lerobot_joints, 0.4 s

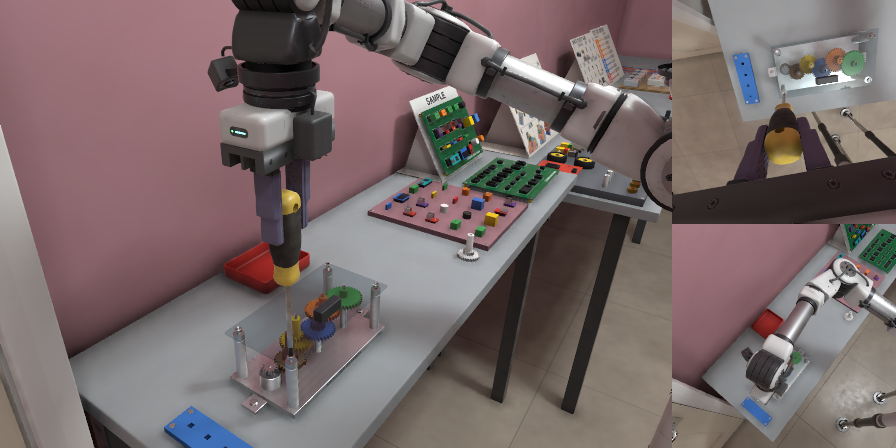R joints -21 107 -75 94 -72 104 -84, 410 471 1052, 2 -1 -100, 40 -92 1, 31. Torso joints 590. Base. Camera 12 692 1275, 73 -52 -44, -58 -82 1
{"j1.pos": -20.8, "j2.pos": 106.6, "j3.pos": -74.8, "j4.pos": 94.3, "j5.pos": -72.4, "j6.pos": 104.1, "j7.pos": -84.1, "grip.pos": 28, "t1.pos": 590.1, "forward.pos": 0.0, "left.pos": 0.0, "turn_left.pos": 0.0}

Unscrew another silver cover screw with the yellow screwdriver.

{"j1.pos": -20.1, "j2.pos": 106.0, "j3.pos": -74.3, "j4.pos": 94.7, "j5.pos": -72.3, "j6.pos": 103.6, "j7.pos": -141.0, "grip.pos": 20, "t1.pos": 590.0, "forward.pos": 0.0, "left.pos": 0.0, "turn_left.pos": 0.0}
